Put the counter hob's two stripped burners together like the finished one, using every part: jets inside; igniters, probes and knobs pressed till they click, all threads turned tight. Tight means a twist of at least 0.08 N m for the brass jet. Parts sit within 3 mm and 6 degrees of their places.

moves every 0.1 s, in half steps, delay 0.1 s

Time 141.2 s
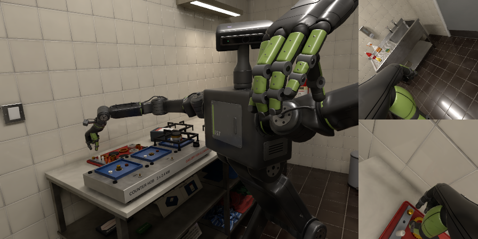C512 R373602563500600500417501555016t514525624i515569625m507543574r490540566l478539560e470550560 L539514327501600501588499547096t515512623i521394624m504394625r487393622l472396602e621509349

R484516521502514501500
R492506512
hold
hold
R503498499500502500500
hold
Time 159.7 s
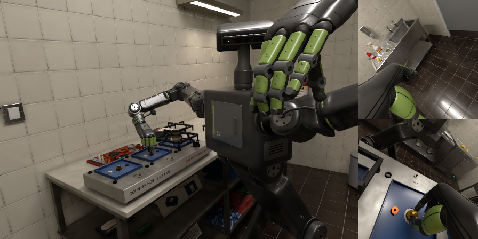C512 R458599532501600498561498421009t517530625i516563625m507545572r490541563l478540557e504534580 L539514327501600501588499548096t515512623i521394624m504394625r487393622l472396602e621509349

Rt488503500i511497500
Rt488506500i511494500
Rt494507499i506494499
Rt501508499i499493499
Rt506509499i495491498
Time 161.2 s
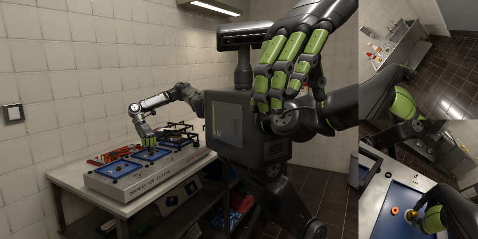C512 R458599532501600498561498421004t513533625i517559626m507545572r490541563l478540557e504534580 L539514327501600501588499548096t515512623i521394624m504394625r487393622l472396602e621509349

Rt503498500i498502500
Rt503495500i498505500
Rt501496500i500504500
Rt495498500i505502500
Rt489502500i510498500
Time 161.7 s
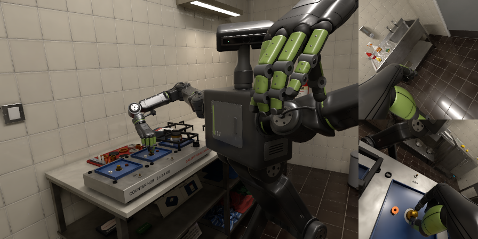C512 R458599533501600498561498421010t516529625i516564626m507545572r490541563l478540557e504534580 L539514327501600501588499548096t515512623i521394624m504394625r487393622l472396602e621509349

Rt487505500i511495500
Rt492507499i508494499
Rt499507499i502493499
Rt505509499i497492498
Rt507509499i495491498
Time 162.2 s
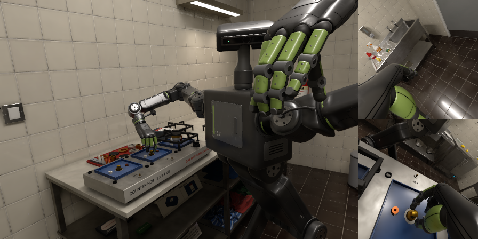C512 R458599533501600498561498421000t504536624i528557625m507545572r490541563l478540557e504534580 L539514327501600501588499548096t515512623i521394624m504394625r487393622l472396602e621509349

Rt507505500i496494498
Ri496494498
Rt507504499i496495498
Rt508504499i496495498
Rt508505498i495494497
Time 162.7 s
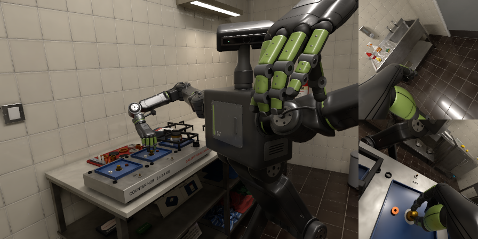C512 R458599533501600498561498421000t507537625i524557626m507545572r490541563l478540557e504534580 L539514327501600501588499547096t515512623i521394624m504394625r487393622l472396602e621509349

Rt509505498
Rt509506497i496493497
Ri497492497
Rt507508498
Rt503499500i498501500
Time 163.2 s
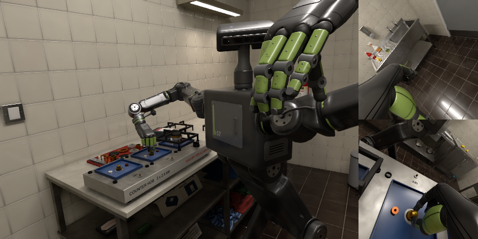C512 R458599532501600498561498421004t514533624i516559625m507545572r490541563l478540557e504534580 L539514327501600501588499548096t515512623i521394624m504394625r487393622l472396602e621509349

Rt502496500i499504500
Rt501496500i499504500
Rt497497500i503503500
Rt491500500i508500500
Rt487504500i511496500
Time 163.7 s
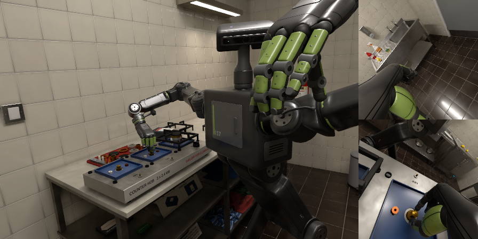C512 R458599533501600498561498421010t515529624i517564625m507545572r490541563l478540557e504534580 L539514327501600501588499548096t515512623i521394624m504394625r487393622l472396602e621509349

Rt488506500i510494500
Rt495507500i504494500
Rt503508499i499492498
Rt507510499i495491498
Rt508506499
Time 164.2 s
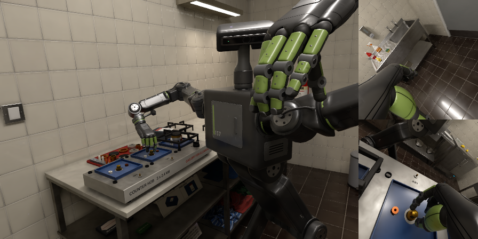C512 R458599533501600498561498421000t505538624i527556625m507545572r490541563l478540557e504534580 L539514327501600501588499548096t515512623i521394624m504394625r487393622l472396602e621509349

Ri496494498
Rt507504499
R498500499t507504499i496495497
Rt508504498i495494497
Rt509505498i495494497
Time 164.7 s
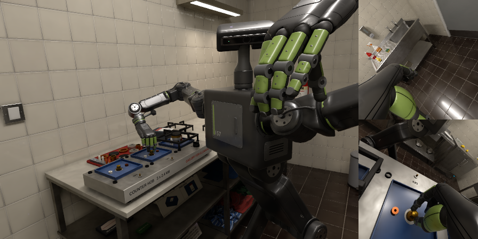C512 R458599532501600498561498421000t507537624i523557625m507545572r490541563l478540557e504534580 L539514327501600501588499548096t515512623i521394624m504394625r487393622l472396602e621509349

Rt509506498i496493497
Rt508507498i497492497
Rt507508498
Rt504500500i498500500
Rt503497500i499503500
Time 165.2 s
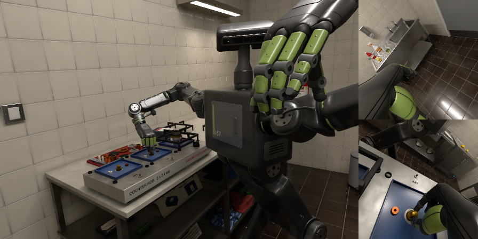C512 R458599532501600498561498421004t514533625i516560625m507545572r490541563l478540557e504534580 L539514327501600501588499548096t515512623i521394624m504394625r487393622l472396602e621509349

Rt502496500i499504500
Rt499497500i501503500
Rt494499500i506501500
Rt489502500i511498500
Rt488506500i512495500
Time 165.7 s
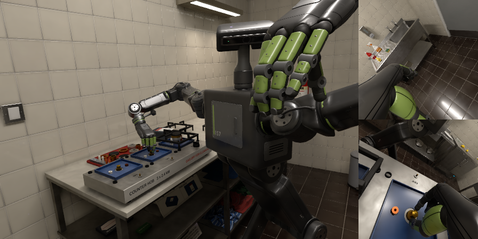C512 R458599532501600498561498421010t512529625i519563625m507545572r490541563l478540557e504534580 L539514327501600501588499548096t515512623i521394624m504394625r487393622l472396602e621509349

Rt493507499i507494499
Rt499508499i500493499
Rt505509499i495491498
Rt507508499i495491498
Rt507504500i496494499
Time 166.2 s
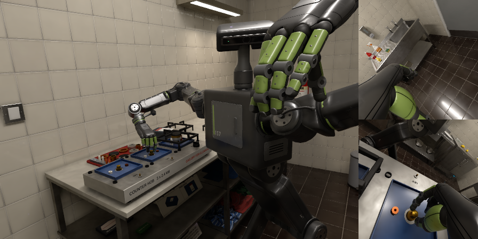C512 R458599532501600498561498421000t505539624i526556625m507545572r490541563l478540557e504534580 L539514327501600501588499548096t515512623i521394624m504394625r487393622l472396602e621509349

Ri497495498
Rt507504499i496495497
Rt508504498i496494497
Rt509504498i495494497
Rt509505498
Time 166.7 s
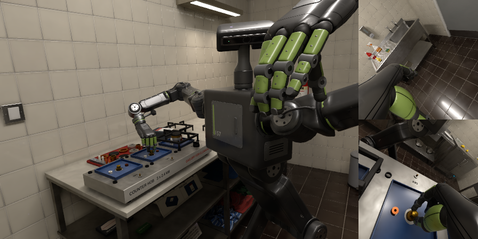C512 R458599532501600498561498421000t508536624i522558625m507545572r490541563l478540557e504534580 L539514327501600501588499548096t515512623i521394624m504394625r487393622l472396602e621509349

Rt509507498i496493497
Rt508508498
hold
Rt504499500i499501500
Rt503496500i499504500
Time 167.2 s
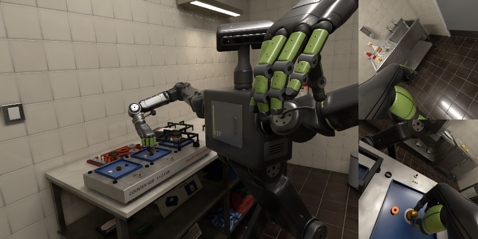C512 R458599532501600498561498421004t514533625i516560625m507545572r490541563l478540557e504534580 L539514327501600501588499548096t515512623i521394624m504394625r487393622l472396602e621509349

Rt501495500i499504500
Rt495497500i503502500
Rt490501500i509499500
Rt488505500i512496500
Rt491507500i509494500
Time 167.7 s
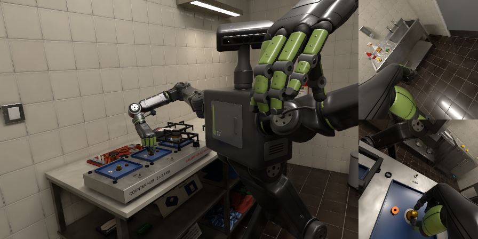C512 R458599532501600498561498421009t509530625i522563625m507545572r490541563l478540557e504534580 L539514327501600501588499548096t515512623i521394624m504394625r487393622l472396602e621509349

Rt497507499i503493499
Rt503508499i497492498
Rt507509499i495491498
Rt507505500i496494499
hold
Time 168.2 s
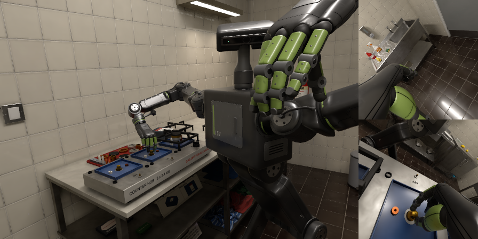C512 R458599533501600498561498421000t506538624i526556625m507545572r490541563l478540557e504534580 L539514327501600501588499547096t515512623i521394624m504394625r487393622l472396602e621509349

Rt507504499i496495498
Rt508504498
Rt508504498i495494497
Rt509505498i496494497
Rt509507498i496493497
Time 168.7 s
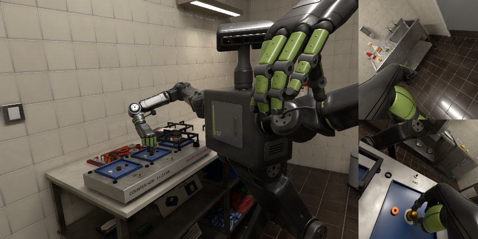C512 R458599532501600498561498421001t509535624i521558626m507545572r490541563l478540557e504534580 L539514327501600501588499548096t515512623i521394624m504394625r487393622l472396602e621509349

Ri497492497
Rt507508497
Rt504499500i498500500
Rt503497500i499503500
Rt502496500i499504500
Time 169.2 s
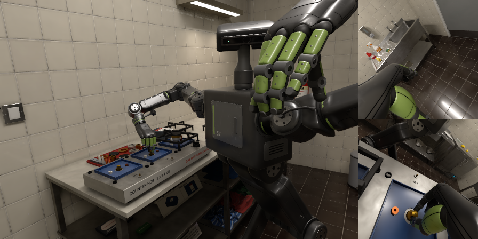C512 R458599532501600498561498421005t516532625i516560626m507545572r490541563l478540557e504534580 L539514327501600501588499548096t515512623i521394624m504394625r487393622l472396602e621509349

Rt498497499i502503499
Rt492499500i507501500
Rt488503500i511497500
Rt488506500i511495500
Rt494507500i506494500
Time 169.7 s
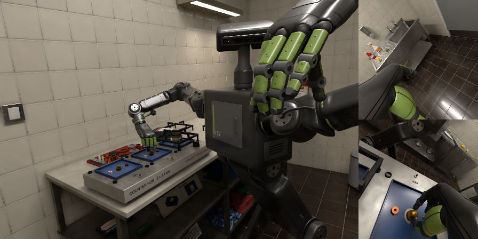C512 R458599532501600498561498421008t507531625i525562626m507545572r490541563l478540557e504534580 L539514327501600501588499548096t515512623i521394624m504394625r487393622l472396602e621509349

Rt501508500i499493499
Rt506509499i495491498
Rt507508499i495491498
Rt506504499i496494498
R498500499t507504499
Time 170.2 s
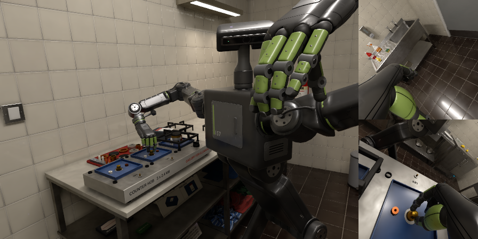C512 R458599533501600498561498421000t506539624i525555626m507545572r490541563l478540557e504534580 L539514327501600501588499547096t515512623i521394624m504394625r487393622l472396602e621509349

Rt508504499i496495497
Rt508504498i496495497
Rt509505498i495494497
Rt509506498i496493497
Rt508507498i496493498
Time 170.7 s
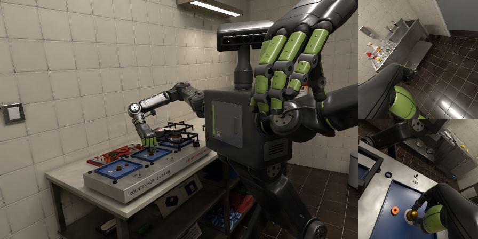C512 R458599532501600498561498421002t510535624i520559625m507545572r490541563l478540557e504534580 L539514327501600501588499548096t515512623i521394624m504394625r487393622l472396602e621509349

Rt507508498
hold
Rt503498500i499502500
Rt503495500i499504500
Rt501496499i500504499
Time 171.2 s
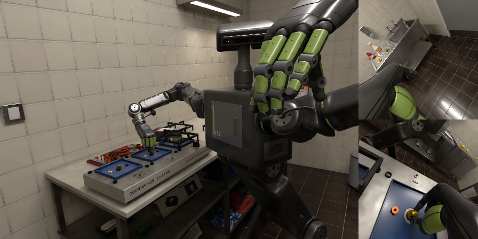C512 R458599532501600498561498421006t516532625i516561626m507545572r490541563l478540557e504534580 L539514327501600501588499548096t515512623i521394624m504394625r487393622l472396602e621509349

Rt495498499i505502499
Rt489502500i510499500
Rt487505500i511495500
Rt491506500i507494500
Rt498507500i501493499
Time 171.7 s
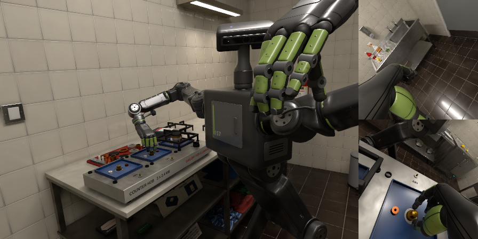C512 R458599532501600498561498421005t505532624i527560625m507545572r490541563l478540557e504534580 L539514327501600501588499548096t515512623i521394624m504394625r487393622l472396602e621509349

Rt505509499i497492498
Rt507509499i495491498
Rt507505500i496493499
Ri497494498
Rt508504499i497494498
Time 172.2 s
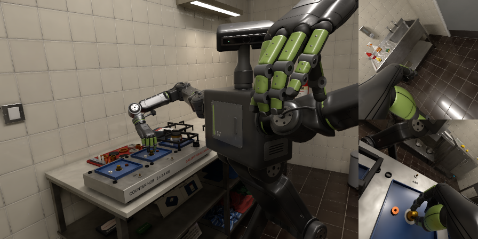C512 R458599532501600498561498421000t506538625i525556626m507545572r490541563l478540557e504534580 L539514327501600501588499548096t515512623i521394624m504394625r487393622l472396602e621509349

Ri496495497
Rt509504498i495494497
Rt509505498i495494497
Rt509506497i496493497
Ri497492497
